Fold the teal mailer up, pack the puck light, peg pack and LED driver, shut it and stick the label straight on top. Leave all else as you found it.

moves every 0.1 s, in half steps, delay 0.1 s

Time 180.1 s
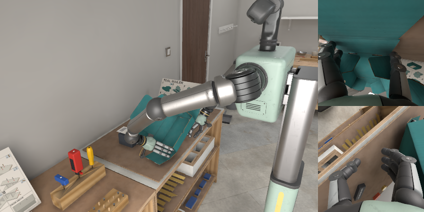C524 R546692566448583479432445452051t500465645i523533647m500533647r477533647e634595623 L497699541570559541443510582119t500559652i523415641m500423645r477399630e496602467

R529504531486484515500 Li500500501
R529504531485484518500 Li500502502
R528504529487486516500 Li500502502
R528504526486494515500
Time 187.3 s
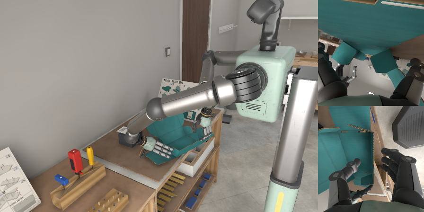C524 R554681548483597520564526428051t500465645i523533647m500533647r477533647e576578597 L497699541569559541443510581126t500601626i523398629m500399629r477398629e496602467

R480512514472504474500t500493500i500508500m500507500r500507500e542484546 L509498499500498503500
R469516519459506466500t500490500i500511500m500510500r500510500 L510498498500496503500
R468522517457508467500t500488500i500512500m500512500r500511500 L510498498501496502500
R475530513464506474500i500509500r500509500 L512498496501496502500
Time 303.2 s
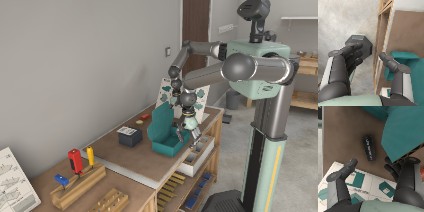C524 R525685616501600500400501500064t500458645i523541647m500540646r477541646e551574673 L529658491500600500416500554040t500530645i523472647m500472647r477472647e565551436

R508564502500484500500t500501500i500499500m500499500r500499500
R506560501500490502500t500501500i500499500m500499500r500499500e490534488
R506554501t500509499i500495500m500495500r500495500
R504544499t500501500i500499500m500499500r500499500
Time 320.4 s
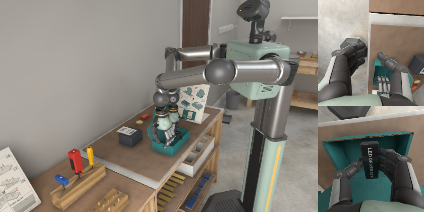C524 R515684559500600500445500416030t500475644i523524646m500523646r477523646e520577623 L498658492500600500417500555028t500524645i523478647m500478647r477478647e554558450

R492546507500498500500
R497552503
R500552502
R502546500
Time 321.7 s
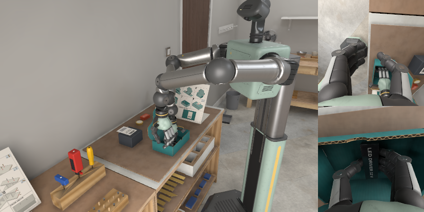C524 R513703560500600500446500416030t500475645i523523646m500523646r477522646e521588620 L498658492500600500417500555028t500524645i523478647m500478647r477478647e554558450

Rt500499500i500501500m500501500r500501500
hold
Rt500499500i500502500m500501500r500502500
Ri500502500m500502500r500502500
Rt500495500i500506500m500506500r500506500
Rt500490500i500511500m500512500r500512500
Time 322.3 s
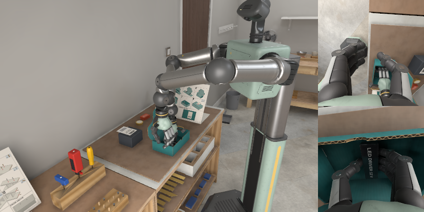C524 R513703560500600500446500416033t500473645i523524646m500524646r477524646e520588619 L498658492500600500417500555028t500524645i523478647m500478647r477478647e554558450

Rt500485500i500516500m500517500r500517500
Rt500484500i500516500m500517501r500517501
Rt500486500i500514500m500514501r500514501
Rt500492500i500510501m500511501r500511501
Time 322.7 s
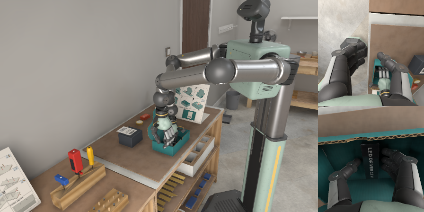C524 R513703561500600500446500416055t500462644i523536646m500536646r477536645e521588620 L498658492500600500417500555028t500524645i523478647m500478647r477478647e554558450

Rt500501500
Rt500505500i500498501m500507501r500507501
R500498498i500496501m500505501
R502488498i500495500m500503501r500503501
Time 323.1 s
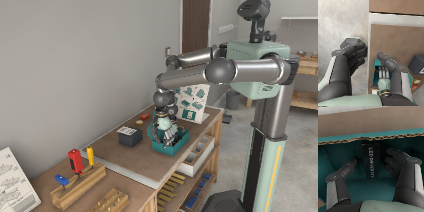C524 R513703561500600499446499416066t500457644i523543646m500542646r477542646e521588620 L498658492500600500417500555028t500524645i523478647m500478647r477478647e554558450

R505466497i500495500m500500501r500500501
R507440497m500494500r500494500
R509420498m500493500r500493500
R511408496r500493500e495444511
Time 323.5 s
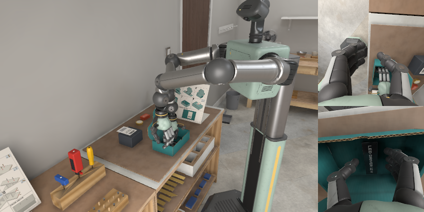C524 R514696560500600500446500416065t500460645i523538647m500544647r477544647e520585622 L498658492500600500417500555028t500524645i523478647m500478647r477478647e554558450

R513398497i500499500m500496500r500496500
R516390502
R519384506e504426517
R519384508e509402514
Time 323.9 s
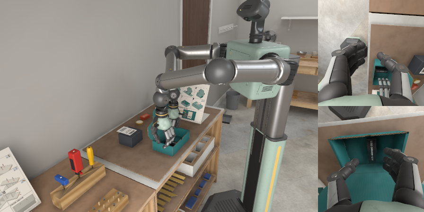C524 R516674560500600500446500416059t500461644i523537647m500538647r477537647e520572626 L498658492500600500417500555028t500524645i523478647m500478647r477478647e554558450

R512380511500494500500e518386510
R506380520502482500500e528394523
R495382523502472502500e536398524
R487394530500466502500e540418531
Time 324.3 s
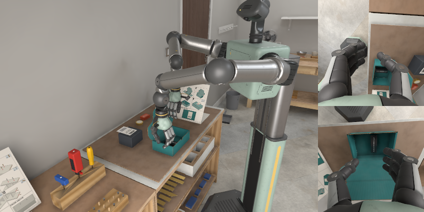C524 R519648563499600499451499413058t500461644i523537647m500537647r477537647e524549630 L498658492500600500417500555028t500524645i523478647m500478647r477478647e554558450

R472420545500464502500e539450546
R450454567500464502500e533482554
R434478586502464502500e530502560
R426492592500464502500e527510555
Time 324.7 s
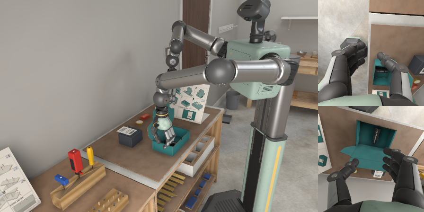C524 R512631573497600499476498403058t500461644i523537647m500537647r477537647e533537641 L499658492500600500417500555028t500524645i523478647m500478647r477478647e554558450

R426500592499464504500e524514548
R424500594501464506500e521512542
R434504596501464504500e519516535
R446512596501462504500e518526537
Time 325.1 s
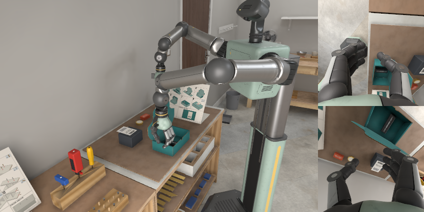C524 R495630594496600497503497400058t500461644i523537647m500537647r477537647e540540653 L498658492500600500417500555028t500524645i523478647m500478647r477478647e554558450

R457524603501462506500
R465534609501464506500
R472538608501464504500
R476540609501462504500
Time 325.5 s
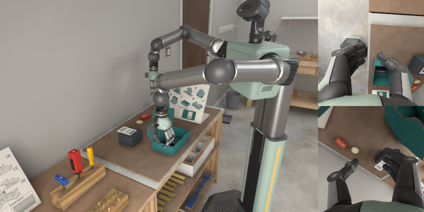C524 R484636616494600495530497405058t500461644i523537647m500537647r477537647e546546664 L498658492500600500417500555028t500524645i523478647m500478647r477478647e554558450

R476540607499462504500
R474540607499464504500e511544523
R473544601501464504500e501544513
R475556595501462504500e495544505
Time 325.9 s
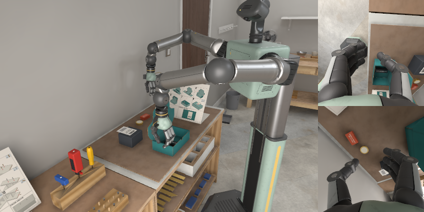C524 R478645641493599492556497417058t500461644i523537647m500537647r477537647e550554671 L498658492500600500417500555028t500524645i523478647m500478647r477478647e554558450

R471570574501466506500e478546489
R470590553501472504500e466550478
R469602536502482502500
R468610532502492502500
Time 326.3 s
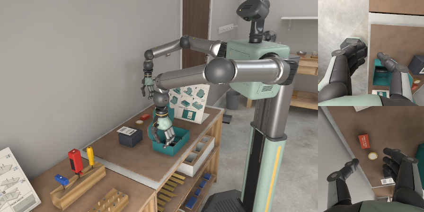C524 R471661658493599490575499434058t500461644i523537647m500537647r477537647e547564669 L498658492500600500417500555028t500524645i523478647m500478647r477478647e554558450

R477584521
R490538508
hold
R505494497500500502500
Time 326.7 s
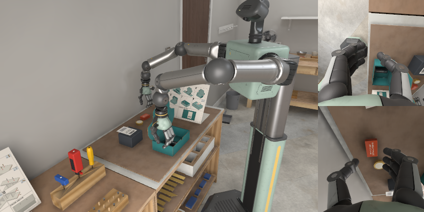C524 R466679664493599491577499436058t500461644i523537647m500537647r477537647e539574662 L498658492500600500417500555028t500524645i523478647m500478647r477478647e554558450

hold
hold
R501498496
L502500498
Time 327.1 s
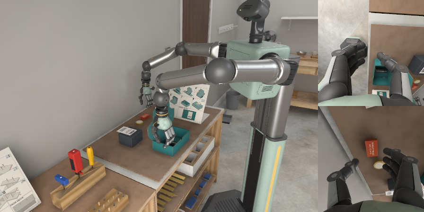C524 R466678664492599490577500436058t500461644i523537647m500537647r477537647e540574663 L498658492500600500417500555028t500524645i523478647m500478647r477478647e554558450

R503496495
R503494495
hold
hold
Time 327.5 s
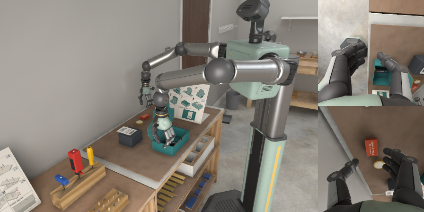C524 R466678663492599490577500436058t500461644i523537647m500537647r477537647e539573663 L498658492500600500417500555028t500524645i523478647m500478647r477478647e554558450

R502498498
R502504498t500499501i500502500m500502500r500502500
R501526494t500496501i500504500m500504500r500504500
R500550490
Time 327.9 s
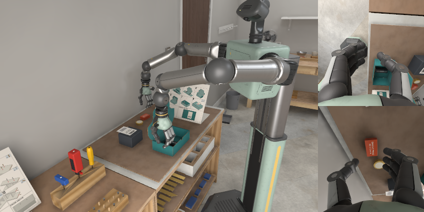C524 R465680663492599490577500436059t500460645i523538647m500538647r477538647e539574662 L498658492500600500417500555028t500524645i523478647m500478647r477478647e554558450

R501564486t500497500
R501564488
R500558490
R500552492
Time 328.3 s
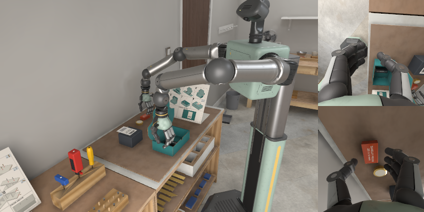C524 R465694661493599491577499436066t500457645i523541647m500541647r477541647e536582657 L498658492500600500417500555028t500524645i523478647m500478647r477478647e554558450

R501544494
R501534494
R501520496
R503512497
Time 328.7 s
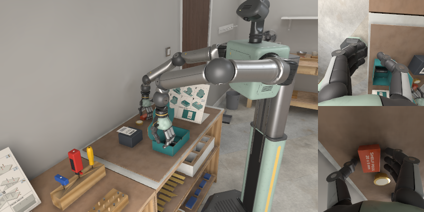C524 R464703660493599490577499436066t500457645i523541646m500541647r477541647e534590652 L498658492500600500417500555028t500524645i523478647m500478647r477478647e554558450

R503508497
hold
Ri500501501
hold
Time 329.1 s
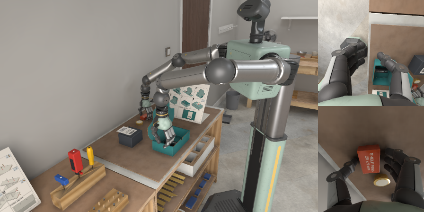C524 R464703660493599490577499436066t500457645i523541646m500541647r477541647e533591650 L499658492500600500417500555028t500524645i523478647m500478647r477478647e554558450

Rt500502500i500498502m500498500r500498500
R502504498t500505500i500494501m500495500r500495500
R502502498t500509500i500491501m500492500r500491500
Rt500511500i500488501m500489500r500489500
R500502500t500512500m500488500r500488500
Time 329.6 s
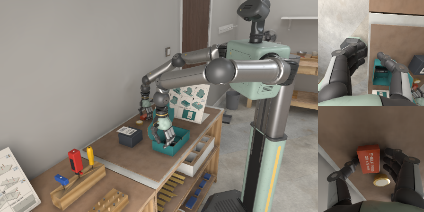C524 R464703660494599490577499436059t500460645i523539646m500537647r477537647e533591650 L498658492500600500417500555028t500524645i523478647m500478647r477478647e554558450

R500502500t500512500i500488501m500488500r500488500
Rt500499500i500488500m500488500r500488500
Ri500487499m500499499r500500499
Rr500501499
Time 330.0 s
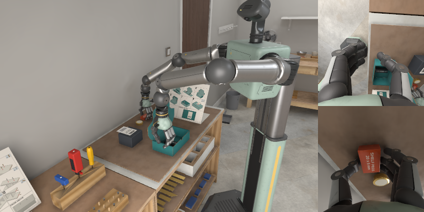C524 R465703660494599490577498436041t500468646i523538647m500527648r477527648e533591650 L499658492500600500417500555028t500524645i523478647m500478647r477478647e554558450

Ri500487499
hold
hold
R500494502i500487500
